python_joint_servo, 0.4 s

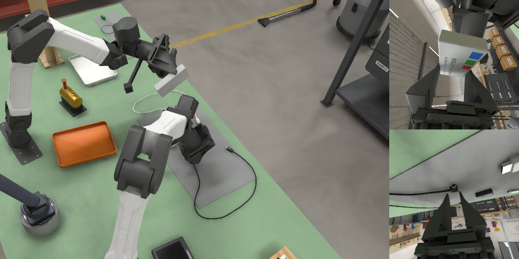R joints 34 31 91 35 118 47, 473 -88 18, 55 -20 -81, 33 94 -1, 24. L joints 11 16 112 -49 36 69, 483 51 260, 41 -91 10, 48 12 -87, 56. Camera -55 -616 1035, 45 47 -76, 79 -61 9
right.servo_j([0.587, 0.541, 1.589, 0.608, 2.064, 0.817])
right.gripper.move(0.024)
left.servo_j([0.196, 0.281, 1.963, -0.849, 0.627, 1.203])
left.gripper.move(0.056)

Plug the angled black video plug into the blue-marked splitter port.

right.servo_j([0.591, 0.542, 1.595, 0.601, 2.064, 0.821])
left.gripper.move(0.046)
